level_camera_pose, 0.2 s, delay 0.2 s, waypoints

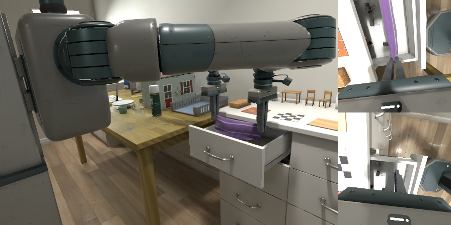R 343 328 801, -1 100 0, -81 -1 -59, 4. L 199 328 1001, 0 100 0, -81 0 -59, 7. Base. Camera 484, -2 27 96, 100 9 0
R586582450499600500419499441004 L550582500500600500419500441007 B500500500

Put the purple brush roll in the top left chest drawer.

R586607450500600500419500442005 L547607500500600500419500442008 B500499500
